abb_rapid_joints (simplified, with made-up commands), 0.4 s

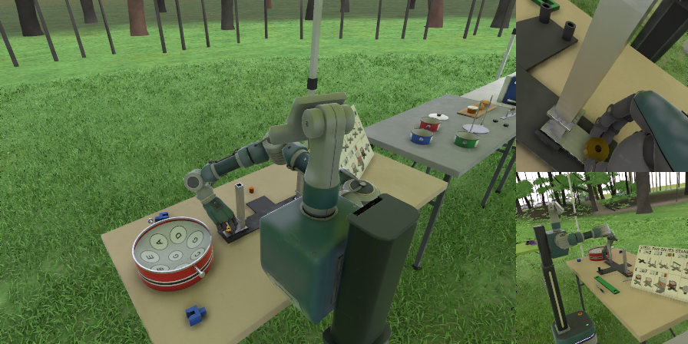R joints 95 9 -119 70 127 -97 -131, 485 -28 38, 3 -16 -99, -99 -13 -1, 22, tips 15 27 125, 24 63 126, 6 65 125, -10 43 56, -22 42 51. Torso joints 613. Base. Camera -288 427 822, 67 -52 -52, -62 -78 -1
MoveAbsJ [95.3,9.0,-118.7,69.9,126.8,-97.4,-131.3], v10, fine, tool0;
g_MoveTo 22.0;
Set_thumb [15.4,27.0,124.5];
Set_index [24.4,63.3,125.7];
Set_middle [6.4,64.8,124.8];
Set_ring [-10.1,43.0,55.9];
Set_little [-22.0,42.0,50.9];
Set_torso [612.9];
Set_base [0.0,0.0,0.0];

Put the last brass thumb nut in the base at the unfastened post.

MoveAbsJ [94.8,9.7,-118.1,69.2,128.0,-96.8,-128.7], v10, fine, tool0;
g_MoveTo 23.3;
Set_thumb [15.7,25.9,124.6];
Set_index [24.6,64.6,125.7];
Set_middle [6.5,66.0,125.0];
Set_ring [-10.2,43.3,55.8];
Set_little [-21.5,41.6,51.2];
Set_base [0.1,-0.1,0.0];
